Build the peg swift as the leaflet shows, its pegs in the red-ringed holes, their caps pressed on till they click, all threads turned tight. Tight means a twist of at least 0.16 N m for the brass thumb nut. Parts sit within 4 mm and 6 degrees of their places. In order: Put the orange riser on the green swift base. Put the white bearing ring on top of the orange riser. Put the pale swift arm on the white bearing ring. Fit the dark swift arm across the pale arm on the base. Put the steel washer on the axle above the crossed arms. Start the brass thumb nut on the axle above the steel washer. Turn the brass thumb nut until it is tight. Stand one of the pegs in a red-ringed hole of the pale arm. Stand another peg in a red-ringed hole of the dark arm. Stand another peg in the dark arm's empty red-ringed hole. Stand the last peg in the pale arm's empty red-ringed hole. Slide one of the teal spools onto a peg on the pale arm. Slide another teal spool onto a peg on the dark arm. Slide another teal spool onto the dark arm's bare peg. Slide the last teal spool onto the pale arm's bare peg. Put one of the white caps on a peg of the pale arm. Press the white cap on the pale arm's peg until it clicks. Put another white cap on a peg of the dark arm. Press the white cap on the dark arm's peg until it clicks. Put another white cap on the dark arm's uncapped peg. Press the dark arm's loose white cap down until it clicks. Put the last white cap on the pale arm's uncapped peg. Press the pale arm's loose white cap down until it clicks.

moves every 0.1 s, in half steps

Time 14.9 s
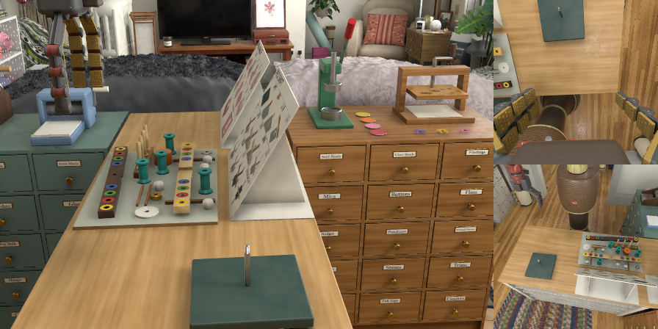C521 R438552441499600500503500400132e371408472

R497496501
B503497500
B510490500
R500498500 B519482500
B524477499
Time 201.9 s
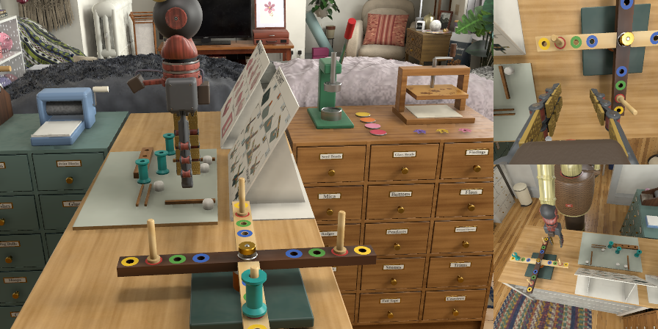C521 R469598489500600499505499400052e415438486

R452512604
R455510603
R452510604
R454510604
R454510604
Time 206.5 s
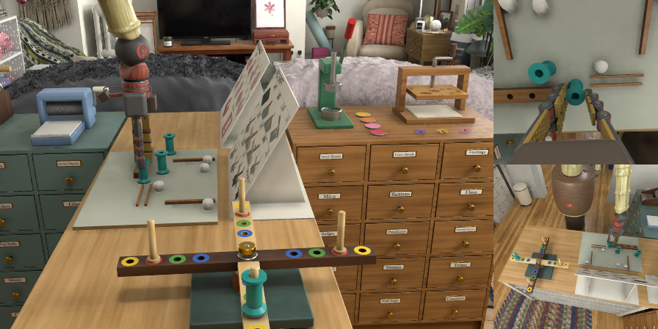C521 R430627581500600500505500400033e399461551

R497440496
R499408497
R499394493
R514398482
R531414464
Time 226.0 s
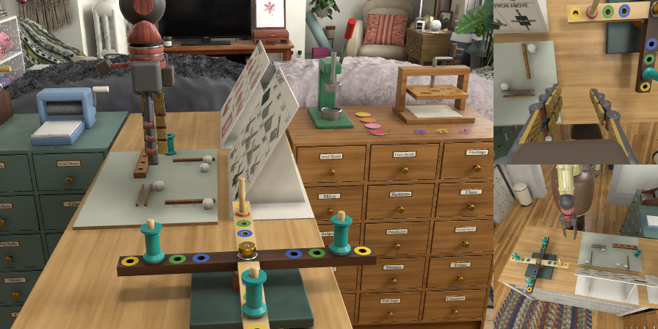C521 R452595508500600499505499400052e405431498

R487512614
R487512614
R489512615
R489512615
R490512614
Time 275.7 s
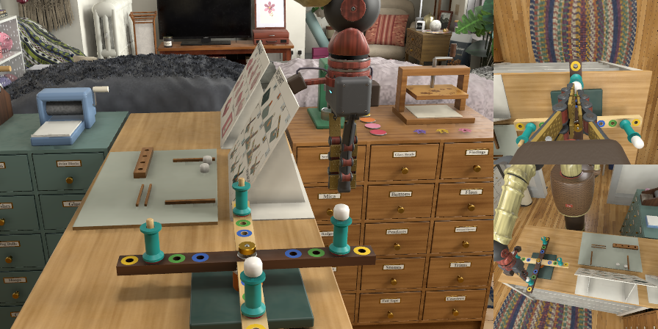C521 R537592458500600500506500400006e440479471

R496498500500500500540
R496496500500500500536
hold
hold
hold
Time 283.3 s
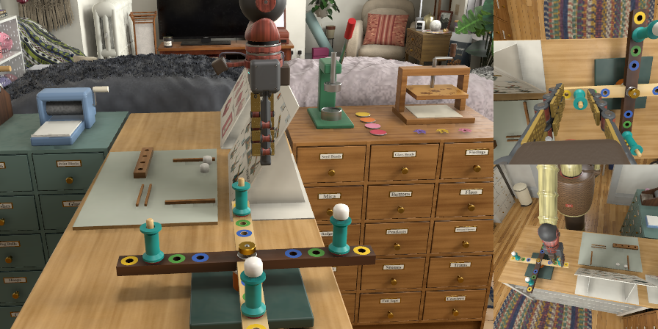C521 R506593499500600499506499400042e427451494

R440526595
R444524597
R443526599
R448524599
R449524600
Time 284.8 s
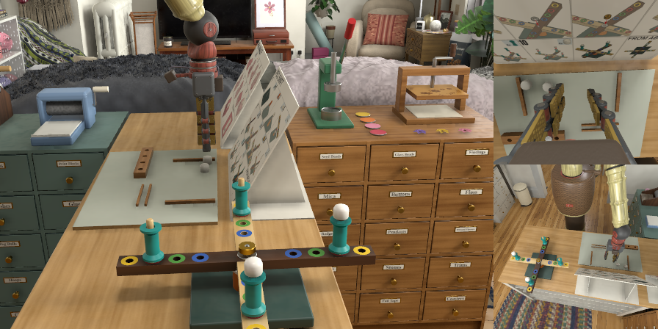C521 R471616581500600499505499400042e414466542

R477538598
R482544571
R490540542
R495524513
R497506501
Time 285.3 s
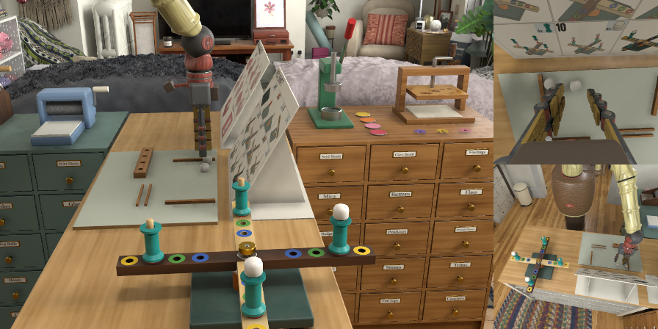C521 R468627598500600499505499400042e412479552

hold
hold
hold
hold
hold
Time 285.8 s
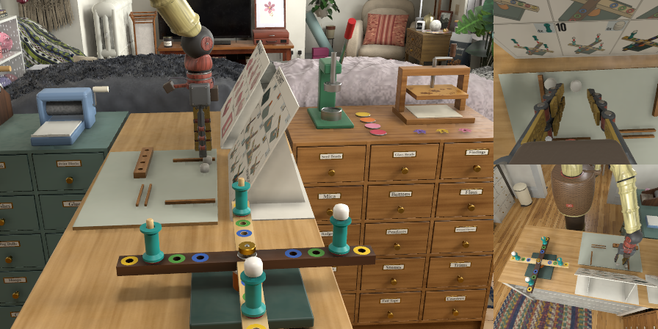C521 R468626598500600500505500400042e412479552

R502498496
hold
R500496496
hold
hold
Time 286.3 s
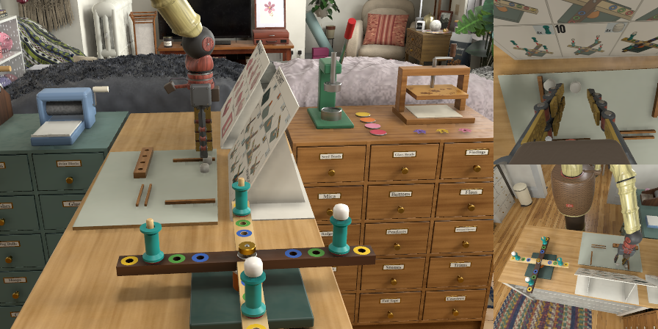C521 R469626597500600500505500400042e413479551

hold
R496512498
R496528498
R495542497
R498542499500500500471
R499534497
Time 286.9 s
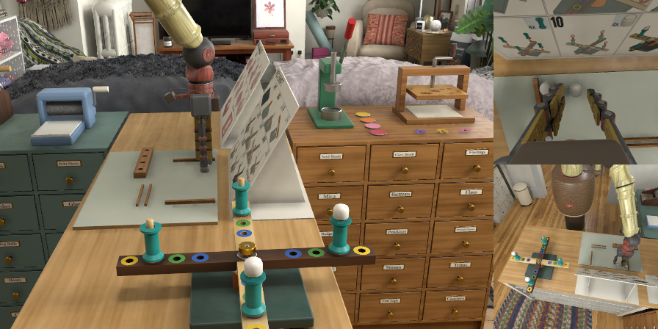C521 R468633598500600500505500400042e414486552

R497524496
R499508497
hold
hold
hold
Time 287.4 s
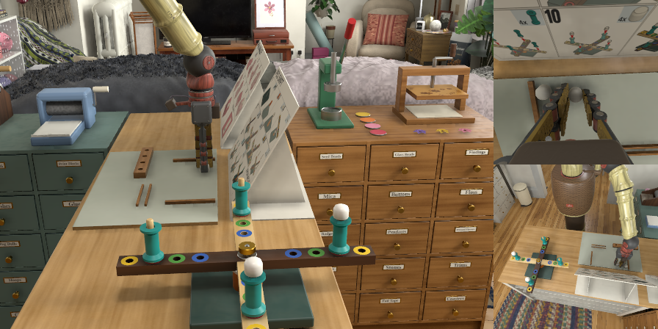C521 R468638597500600500505500400024e414489552

hold
hold
hold
R496472489
R495448475
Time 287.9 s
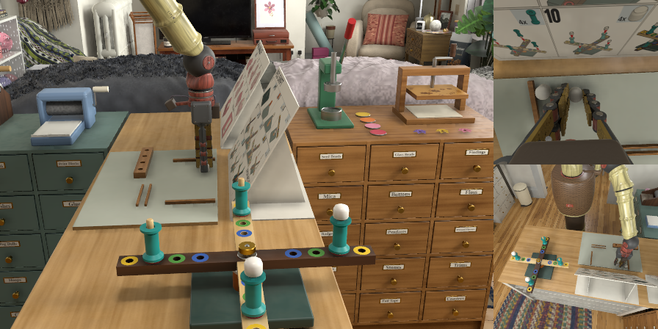C521 R468637597500600500505500400024e414487552

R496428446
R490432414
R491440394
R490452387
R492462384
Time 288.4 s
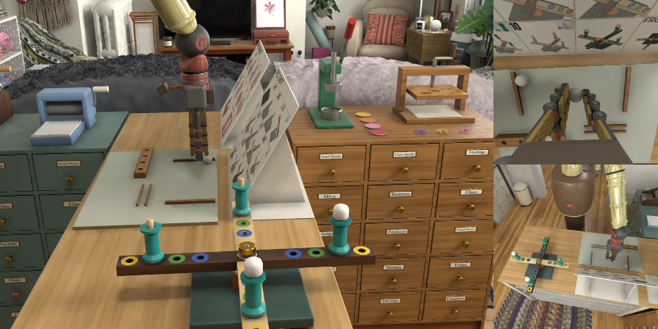C521 R467622577500600501505501400024e414467541

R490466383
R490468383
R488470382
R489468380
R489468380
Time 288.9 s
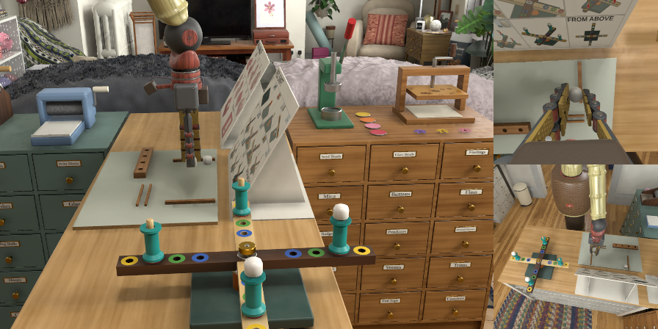C521 R464614547500600501505501400024e415454524

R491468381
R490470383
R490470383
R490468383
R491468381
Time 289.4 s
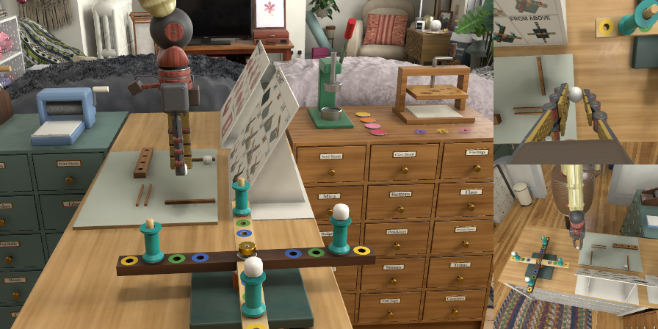C521 R462607518500600501505501400025e414444505

R491468381
R491470381
R490470383
R490468383
R491468381
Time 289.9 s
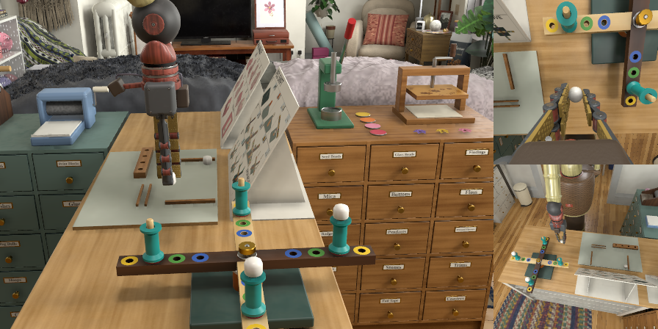C521 R460600489500600501505501400024e411436487

R491468381
R491470381
R490478383
R492488388
R495506417
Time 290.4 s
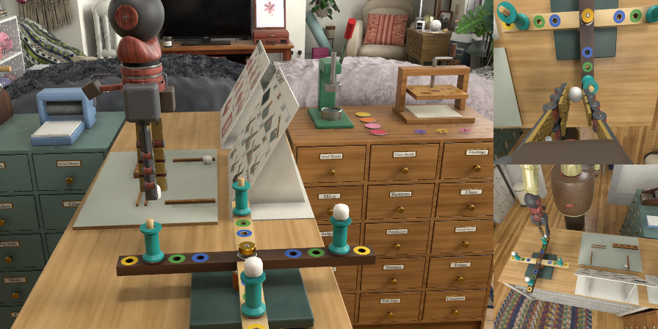C521 R457594460500600501505501400024e407433469

R498520450
R498520481
R500506496
hold
hold
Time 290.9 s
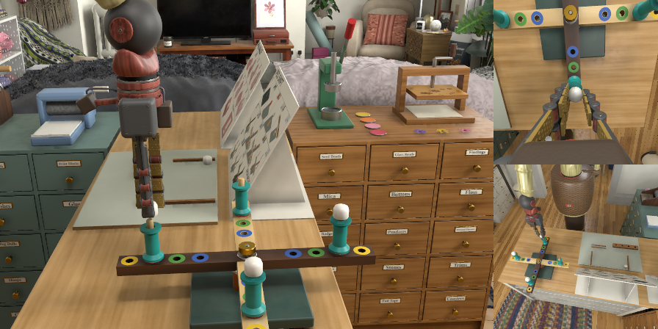C521 R457598453500600500505500400024e408435465

hold
hold
hold
R499498502
hold
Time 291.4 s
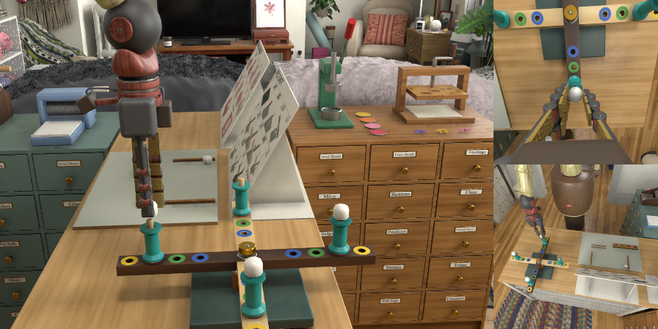C521 R457598453500600500505500400024e408435465

hold
hold
R496504503
R496512504
R496516504
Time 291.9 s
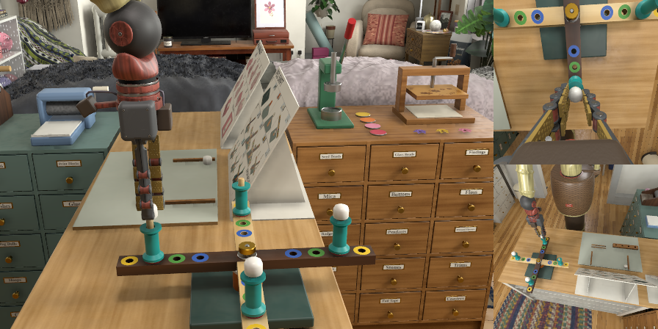C521 R457599454500600500505500400024e409436465

R497514501
R498510499
R498508499
hold
hold
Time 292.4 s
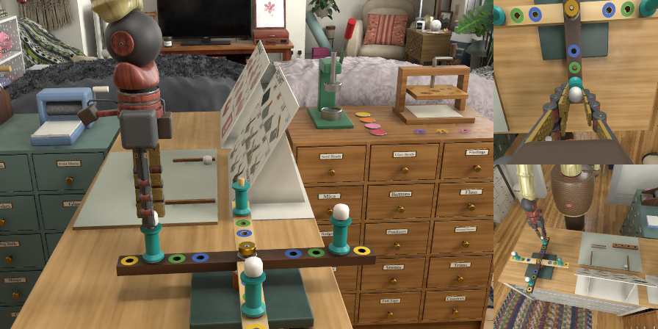C521 R457602454500600500505500400024e411439465

hold
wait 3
R496496500
hold
hold
hold
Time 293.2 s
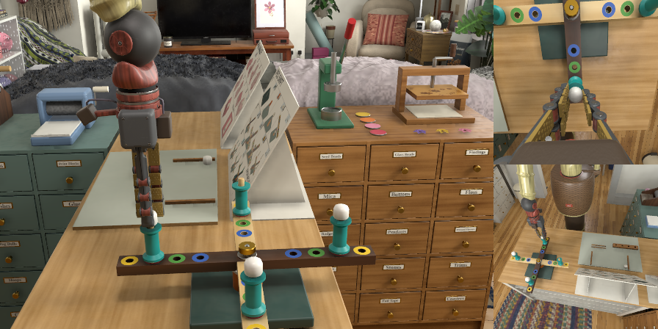C521 R457602454500600500505500400024e410438465

R500498500500500500510
R500498500500500500507
hold
R497496501
hold
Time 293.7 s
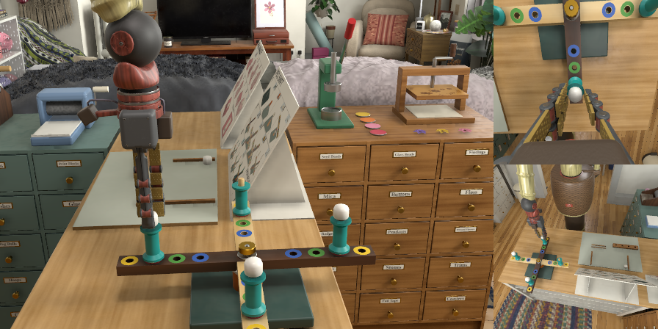C521 R457602454500600500505500400031e411439465

hold
R497488501
R496472500
R497466501500500500469
hold
R496492503
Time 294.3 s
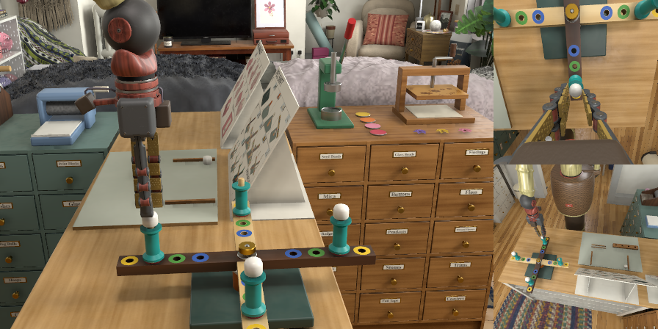C521 R457598454500600500505500400021e408435466

hold
hold
hold
R496500498
R496504498
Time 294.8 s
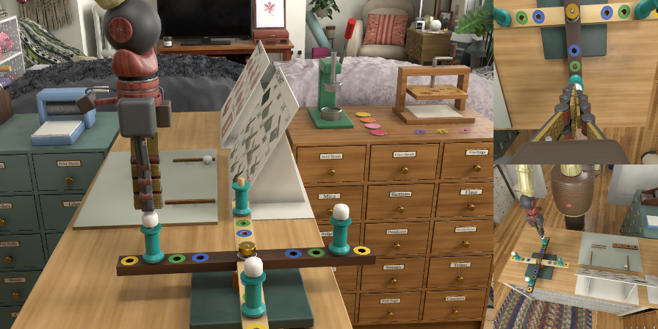C521 R457598454500600500505500400000e408435466

R496508500500500496500
R490512502500500491500
R486514502500498491500
R487512500500500491500
R494510499
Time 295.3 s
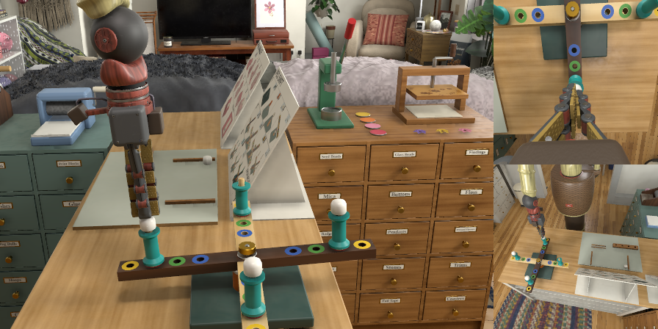C521 R455601454505600500505500400000e408436465

R493512501
R495514502501500498500
R493518501
R492520503501500498500
R492520503
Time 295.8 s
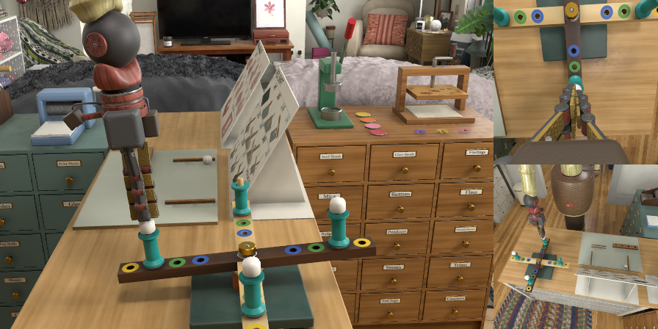C521 R455602454508600501505500400000e408437464

R492520503
R493520501
hold
hold
R493516501
R495512502
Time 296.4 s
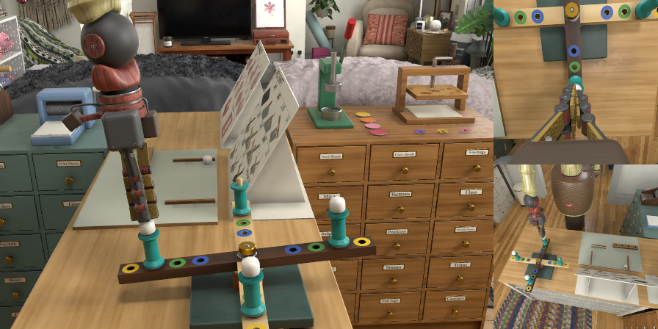C521 R455602454509600501505500400000e408437464

R495510502
R496506500500500504500
R496502500
R497500501
R497498501
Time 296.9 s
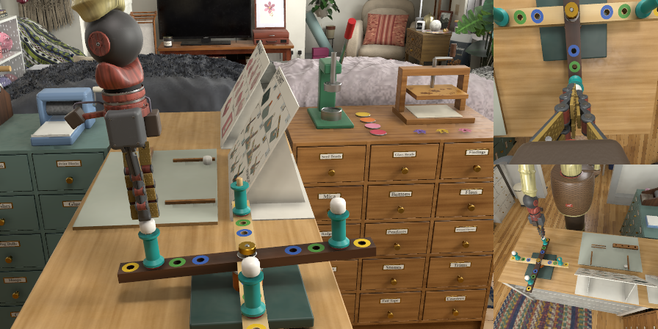C521 R455602454507600501505500400000e408437464

R497496501499498502500
R497494501
R499494502500500504500
R504490502501500507500
R506486501500500509500
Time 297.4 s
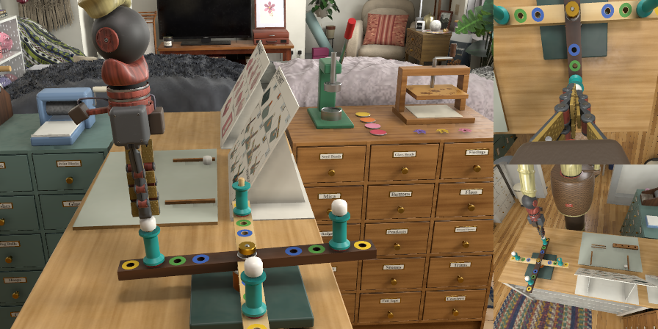C521 R456600454503600501505500400000e408436465

R506478501499500506500
R504474502500500504500
R500480500
R498490499499500502500
hold
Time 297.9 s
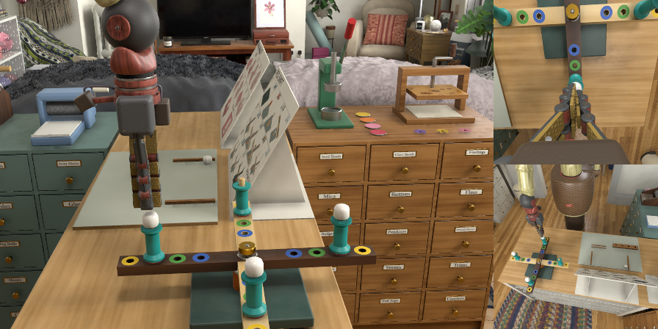C521 R456597454500600500505500400000e408435466

hold
hold
R499476511
R500458527
R503454560
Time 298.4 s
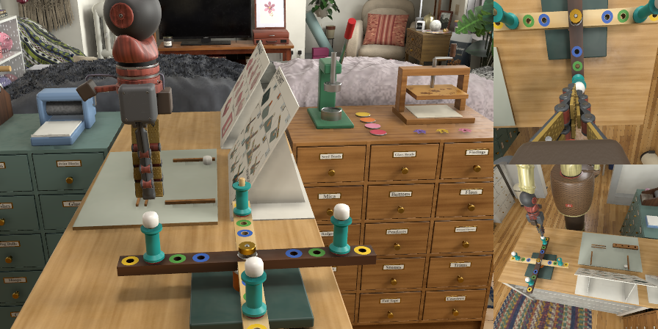C521 R457592457500600500505500400000e406432468

R500472592500500500540
R506492613500500500540
R507506618502500501540
R507518618502500501540
R507522618503500499540
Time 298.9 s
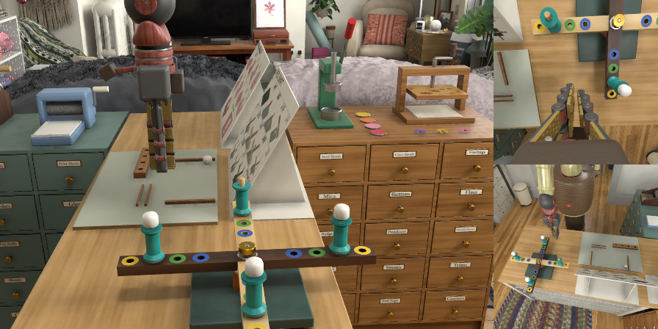C521 R459592482500600499505499400005e407431483

R506524617503500499537
R506522617
R507522615
R508522616
R507522615
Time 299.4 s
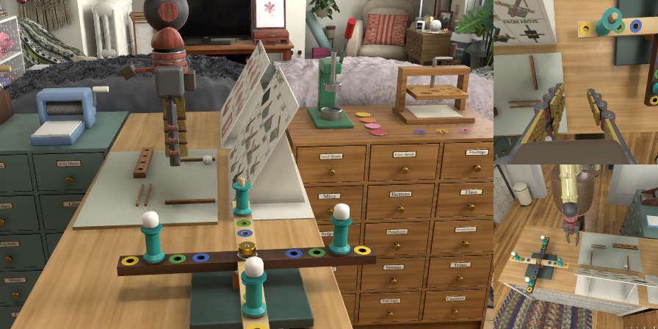C521 R462599515500600499505499400042e410437501

R507524615
R507524615
R507524615
R508522616
R507522615
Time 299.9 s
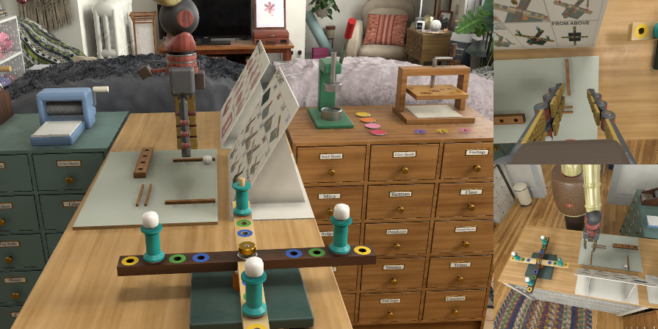C521 R464605542500600499505499400042e412445519

R507522615
R507522615
R508522616
R507522615
R507522614
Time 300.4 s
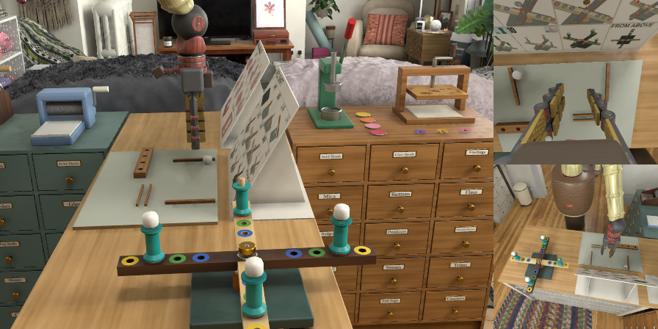C521 R466612574500600499505499400042e412457537

R507522614
R507520614
R507522615
R506528613
R506536604
